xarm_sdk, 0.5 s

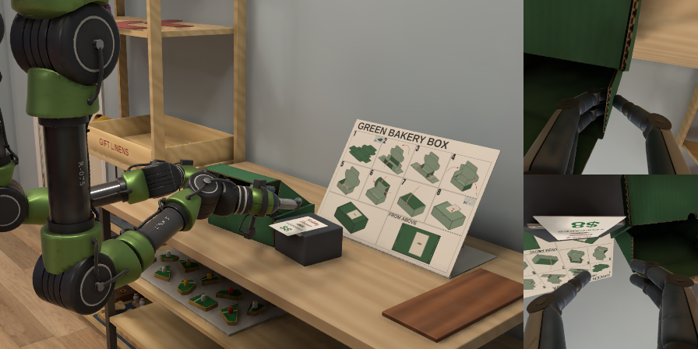R 618 -113 142, 92 32 -22, -32 95 5, 55, tips 0 -37 145, 12 35 146, -12 34 146. L 659 158 119, 98 -13 -17, 12 99 -8, 0, tips 0 9 144, 12 -4 145, -12 -6 143. Base. Camera -336 -1170 614, 62 73 -28, 77 -64 1
right.set_servo_cartesian([618.0, -113.1, 141.6, 166.7, 77.0, -174.2])
right.set_gripper_position(368)
right.move_thumb(0.0, -37.0, 145.1)
right.move_index(11.5, 34.9, 146.5)
right.move_middle(-11.5, 34.5, 146.4)
left.set_servo_cartesian([658.5, 158.2, 119.3, -155.6, 79.4, -162.8])
left.set_gripper_position(0)
left.move_thumb(0.0, 9.5, 144.0)
left.move_index(11.5, -4.1, 144.5)
left.move_middle(-11.5, -6.2, 143.5)
base.move(0.0, 0.0, 0.0)

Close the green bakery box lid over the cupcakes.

right.set_servo_cartesian([610.3, -85.4, 198.8, 200.0, 48.4, -116.4])
right.set_gripper_position(372)
right.move_thumb(0.0, -36.8, 145.7)
right.move_index(11.5, 35.2, 146.5)
right.move_middle(-11.5, 35.3, 146.5)
left.set_servo_cartesian([659.3, 158.3, 115.5, -156.1, 78.7, -163.4])
left.move_thumb(0.0, -10.9, 133.4)
left.move_index(11.5, 16.9, 131.5)
left.move_middle(-11.5, 3.4, 139.5)
base.move(-0.2, -0.1, 0.0)
